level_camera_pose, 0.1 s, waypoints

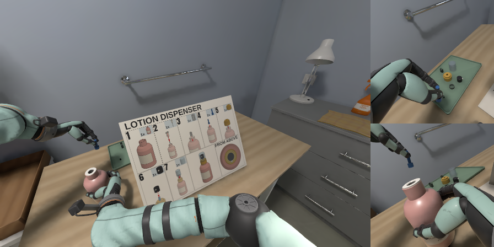R -301 401 266, -88 36 30, 32 -1 95, 60, tips 13 4 104, 18 76 105, 4 76 106. L -324 288 355, 48 87 8, 15 1 -99, 0, tips 13 -31 105, 13 -46 106, 5 -37 56. Base. Camera 464, -2 54 84, 100 3 0
R425600317412536530532499595060t500500500i500500500m500500500 L419572339548587508515501401000t500500500i500500500m500500500 B500500500

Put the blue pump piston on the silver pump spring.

R425600316412536530532499595045t505546486i500467494m502483498 L423573318549587506513500401000t501493498i501506498
